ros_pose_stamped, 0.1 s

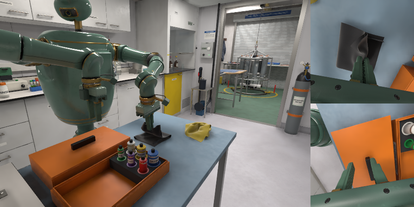R 364 -186 150, -1 -1 -100, 100 -10 -1, 37. L 486 9 64, 0 12 -99, -7 -99 -12, 3. Base. Camera 906 -574 391, -53 79 -29, 83 56 0
right_pose: {position: {x: 0.3638, y: -0.1861, z: 0.1502}, orientation: {x: -0.741, y: -0.672, z: 0.007, w: 0.000}}
right_gripper: {position: 0.0375}
left_pose: {position: {x: 0.4861, y: 0.0087, z: 0.0644}, orientation: {x: -0.998, y: 0.036, z: 0.002, w: 0.059}}
left_gripper: {position: 0.0033}
base: {forward: 0.0000, left: 0.0000, turn_left: 0.000}

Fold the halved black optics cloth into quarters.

right_pose: {position: {x: 0.3636, y: -0.1860, z: 0.1501}, orientation: {x: -0.741, y: -0.672, z: 0.006, w: 0.000}}
left_pose: {position: {x: 0.4846, y: -0.0106, z: 0.0377}, orientation: {x: -0.995, y: 0.035, z: -0.002, w: 0.090}}
left_gripper: {position: 0.0000}
base: {forward: -0.0001, left: 0.0002, turn_left: 0.000}
